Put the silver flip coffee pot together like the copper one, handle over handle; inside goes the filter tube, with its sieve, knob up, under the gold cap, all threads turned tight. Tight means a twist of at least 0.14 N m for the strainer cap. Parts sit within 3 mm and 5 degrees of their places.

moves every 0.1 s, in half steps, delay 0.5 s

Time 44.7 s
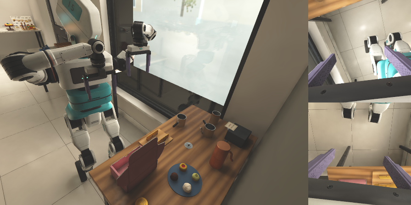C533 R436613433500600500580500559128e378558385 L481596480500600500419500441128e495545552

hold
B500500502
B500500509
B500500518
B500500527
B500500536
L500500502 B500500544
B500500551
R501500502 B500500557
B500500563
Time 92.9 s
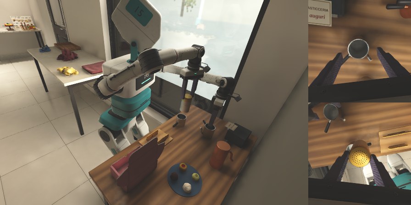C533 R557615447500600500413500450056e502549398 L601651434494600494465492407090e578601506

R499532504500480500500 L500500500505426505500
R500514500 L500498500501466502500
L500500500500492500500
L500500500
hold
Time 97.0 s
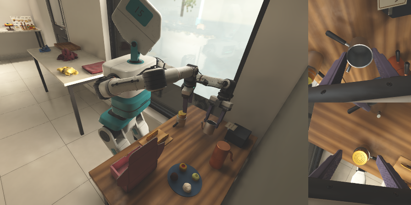C533 R564634449516597519458524412090e502563381 L599654431474593473564495423065e578609512

R501458441516480475500 L482476488468512515500
R499458440515480473500e434534448 L482476490468510515500
R498458440513482472500 L479476491468510515500
R498456440513482472500 L479476491466510515500
R496456439513482470500 L480478489466508515500
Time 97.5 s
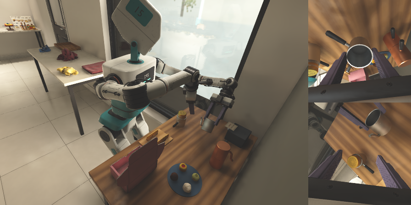C533 R567622433532586540486546412090e486570360 L595646428455575452555481419065e578614516

R492458439513484470500 L480476489466508513500
R491468451511486472500 L479474491466508513500
R494484472508488475500 L481476494466506515500
R498496489506492483500 L483476494466504515500
R499500498 L483474494464504512500
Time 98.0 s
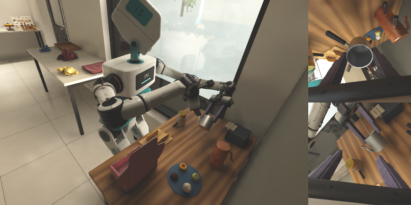C533 R566610416545568557516557419090e468581348 L590640425441549436552462423065e575622518

L483474494464504512500
L482476496464502512500
L482476496464500512500
L482474496464500512500
L484474496464500512500
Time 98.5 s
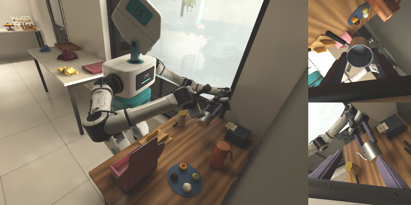C533 R564605408551555566534558426090e460589345 L584633423433518428554445436065e571631518

L484474498464498512500
L484474498464496512500
L486474499464496512500
L486476499466496513500
L486476499466494513500
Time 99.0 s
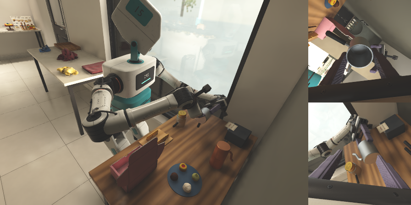C533 R564605408551555566534558426090e460589345 L580625422433481428562432460065e565640515

L488478497468492513500
L490482498473494512500
L492486498482496508500
hold
L500498502498500500500
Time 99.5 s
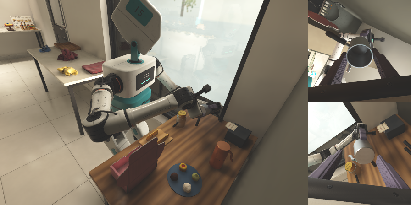C533 R564605408551555566533558426090e460589345 L576619422440454435570431484065e556649510

L500500500
hold
R508508510
R520520527
R525528535502498500500
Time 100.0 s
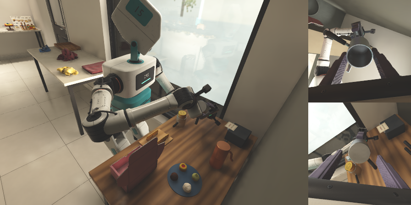C533 R564605408551555566534558426090e460589345 L574616421445441441575434497065e552652507

R524526530
R516518520500500498460 L500500500
R508508510500502498460
R501502502500500500460
R500500500
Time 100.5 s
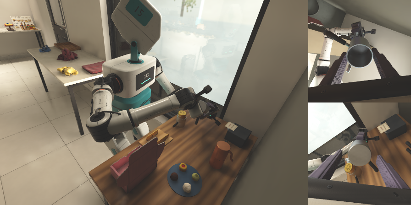C533 R568609413551555567534558426090e464590346 L574616421445441441575434496065e552652507

R500500500500500500460
R500500500500500500490
R500500500500500500490
R500500500500500500490
hold
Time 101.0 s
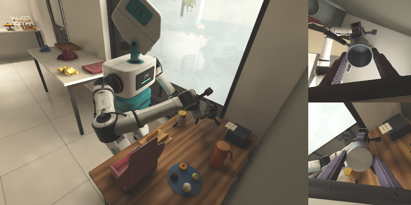C533 R570611416551554567534558426065e466591346 L574616421445441441575433496065e552652507

hold
hold
L500500500500500500529
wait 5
L505506505
L513514515
R496488493497500503500 L517518523
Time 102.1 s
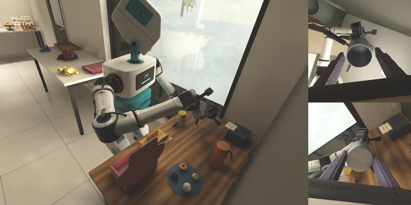C533 R570612416551554567534558426065e466591346 L575616421445441441575433496094e552652507

R487468478492502506500 L515516522
R483458492485502513500 L509508514
R488466526477502519500 L503502507
R495488558474502523500
R499510574474502525500e567428548
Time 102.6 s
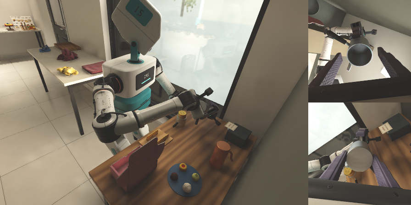C533 R570611416551555567534558426065e466590346 L576618423445441441575434496094e553651508

R498526578474502525500
R496530579472504522500
R494528579473504520500
R490528578474502523500
R485532574474502523500
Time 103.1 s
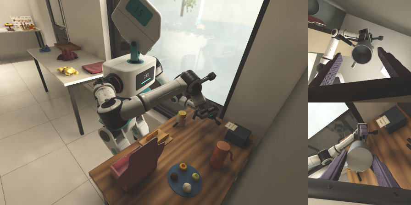C533 R567605422541574554524548416065e477573354 L578620426445441441575433496094e554651508

R481536572472504522500
R479546563473504520500
R479564548473504520500
R479570528477504519500
R483564512479502518500
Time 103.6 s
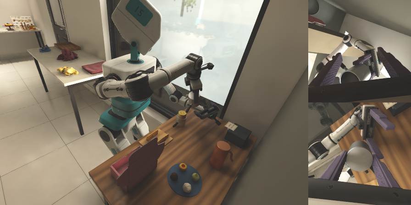C533 R565613444523592530512528405065e496560376 L578620426445441441575433496094e554651508

R487542501485500511500
R494518499
R498502500500500500500
hold
hold
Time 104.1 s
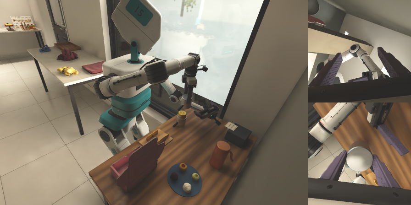C533 R560629457504600505505505400065e509560398 L578620426445441441575433496094e554651508

R500500500500500502500
R500504500
R500520500
R500534500
R500532500
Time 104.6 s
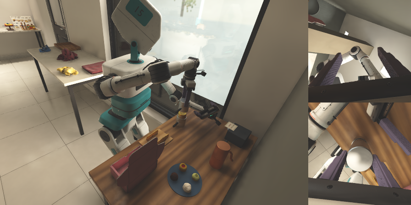C533 R558633457501600500505500400065e510560399 L578620426445441441575433496094e554651508

R500526500
R500530500
R500538500
R500534500
R500522500
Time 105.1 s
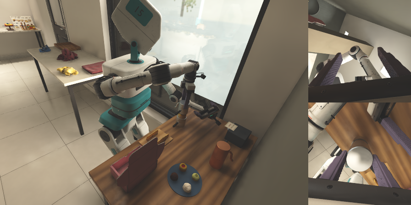C533 R558639457500600500505500400065e511563399 L578620426445441441575434496094e554651508

R498510500
hold
hold
hold
R500502500500500500527
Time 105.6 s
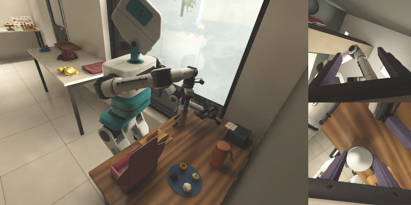C533 R558648457500600500505500400065e512567399 L578620426445441441575433496094e554651508

hold
hold
hold
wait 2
R500486500
R500464500
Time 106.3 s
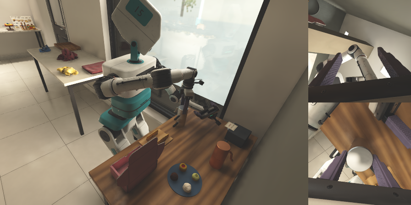C533 R558648457500600500505500400075e512567399 L578620426445441441575433496094e554651508

R500446500
R500436500
R500426500
R500416500
R500426500
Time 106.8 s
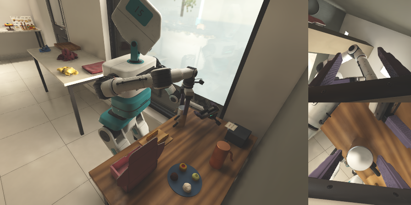C533 R558644457500600500505500400092e512565399 L578620426445441441575433496094e554651508

R500452500e489476510
R500476500
hold
hold
hold
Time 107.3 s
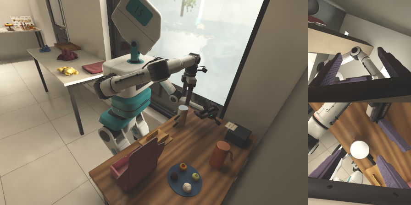C533 R558624457500600500505500400092e508557400 L578620426445441441575433496094e554651508

hold
hold
hold
hold
hold
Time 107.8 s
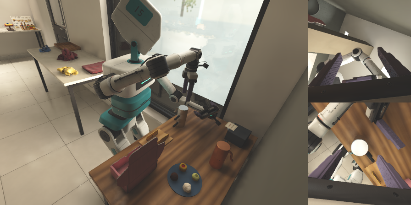C533 R558621457500600500505500400092e508555401 L578620426445441441575433496094e554651508

hold
hold
hold
hold
hold
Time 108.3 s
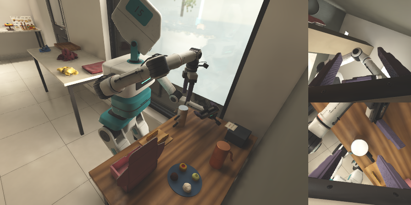C533 R558621457500600500505500400092e508555401 L578620426445441441575433496094e554651508

done
